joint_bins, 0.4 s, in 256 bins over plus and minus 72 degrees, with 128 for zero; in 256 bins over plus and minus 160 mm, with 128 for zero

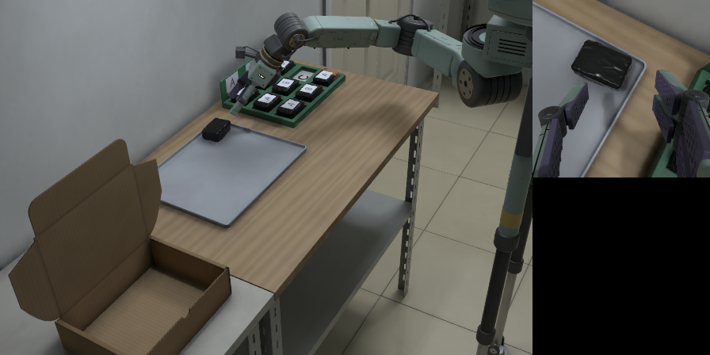R joints 48 81 -77 108 -114 73 31, 837 103 88, 54 28 -79, 46 -89 0, 65. Torso joints 619. Base. Camera -66 1415 999, 43 -68 -59, -86 -50 -5

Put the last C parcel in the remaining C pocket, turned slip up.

108 135 123 118 111 140 170 139 126 128 128 128
